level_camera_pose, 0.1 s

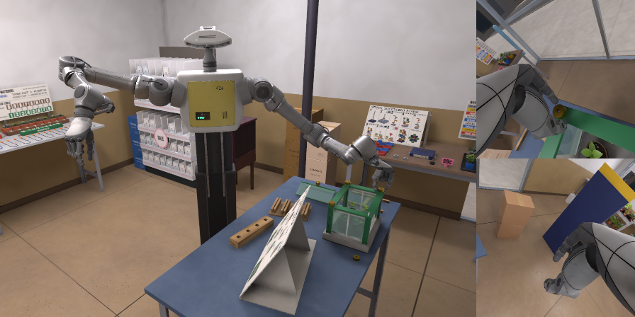R -546 411 1049, 0 100 0, -12 0 -99, 21, tips 14 24 134, 17 77 136, 7 47 80, -11 43 71. L 630 665 1284, 0 100 -1, -97 0 -23, 19, tips 15 -26 134, 16 -76 136, 7 -47 80, -11 -44 71. Base. Camera 851, -1 37 93, 100 2 0
R363603512500600500488500401021t500500500i500500500m500500500r500500500 L657666571500600499403500477019t500500500i500500500m500500500r500500500 B500500500

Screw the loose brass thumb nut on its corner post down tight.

L657667571500600499403500477017t500497500i500504500r500500499
